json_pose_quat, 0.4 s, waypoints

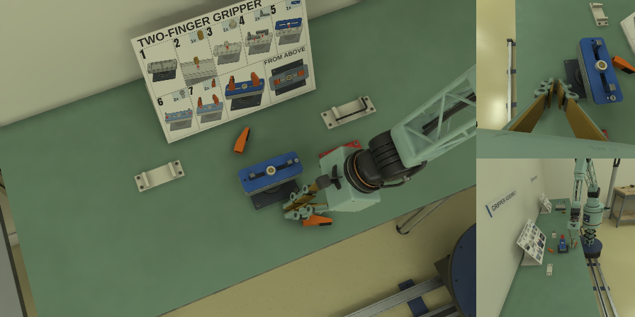R 760 370 28, 39 31 -87, 62 -78 0, 10. Base. Camera 680 740 1244, 20 -31 -93, -85 -52 -1
{"arm": {"position": [0.760, 0.370, 0.028], "rotation": [0.086, -0.911, -0.319, -0.245], "gripper": 0.010}, "base": [0.000, 0.000, 0.000]}

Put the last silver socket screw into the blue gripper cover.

{"arm": {"position": [0.759, 0.369, 0.032], "rotation": [0.085, -0.911, -0.322, -0.245], "gripper": 0.000}}
